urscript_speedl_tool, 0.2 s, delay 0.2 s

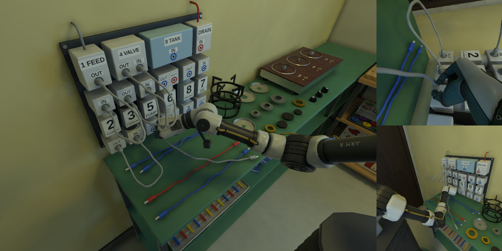R -109 583 590, -52 69 50, -79 -17 -59, 4, tips 16 32 124, 16 58 126, 7 45 63, -10 42 56, -22 42 51. Base. Camera 1481, 1 67 74, 100 -1 0

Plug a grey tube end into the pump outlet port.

speedl(in_tool([-0.014, 0.000, 0.019, -0.01, -0.03, 0.01]), a=5)
rq_move(253)
set_thumb([0.000, 0.000, 0.000])
set_index([0.000, 0.000, 0.000])
set_middle([0.000, 0.000, 0.000])
set_ring([0.000, 0.000, 0.000])
set_little([0.000, 0.000, 0.000])
set_base([0.000, 0.000, 0.00])
